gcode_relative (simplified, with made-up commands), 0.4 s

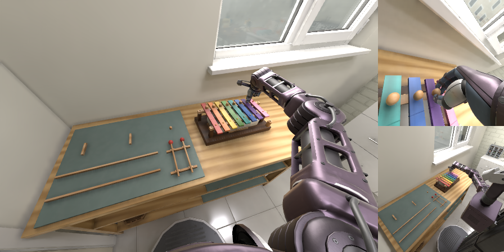R 626 -474 132, 1 0 -100, 75 -66 1, 9, tips 12 28 103, 20 52 105, 5 48 105, -8 35 48, -18 34 44. Base. Head -13 47. Camera 129 -21 552, 66 -15 -74, -22 -97 0

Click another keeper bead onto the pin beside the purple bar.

G91 G1 X0.8 Y2.2 Z-2.2
M100 (thumb) -1.4 -7.1 1.4
M100 (index) 0.9 5.5 1.5
M100 (middle) 0.0 2.1 0.3
